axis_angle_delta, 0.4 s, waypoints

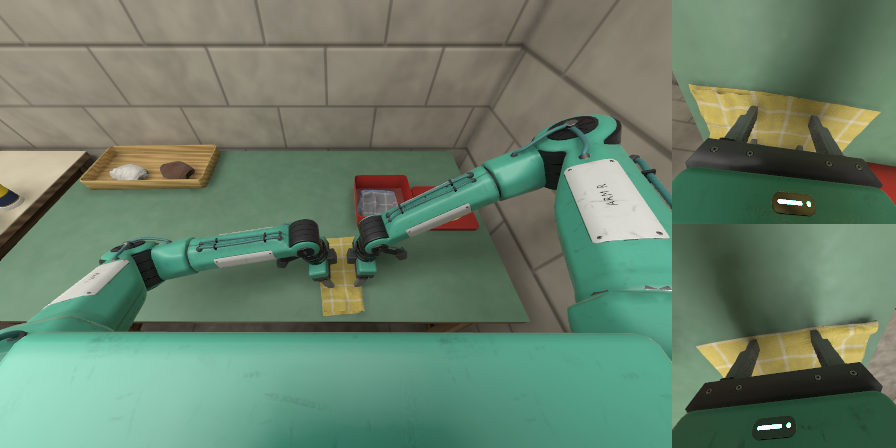R 415 -62 15, 0 14 -99, -100 -6 -1, 76. L 410 21 16, 2 -26 -97, 100 6 0, 76. Base. Head 0 54. Camera 128 0 666, 58 0 -81, 0 -100 0

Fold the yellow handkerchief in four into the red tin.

right position: 0.0 0.0 -0.2; rotation: -0.39 0.90 0.18 0.1; gripper: 7.0
left position: 0.0 -0.1 -0.4; gripper: 7.0
base: 0.0 0.0 0.0
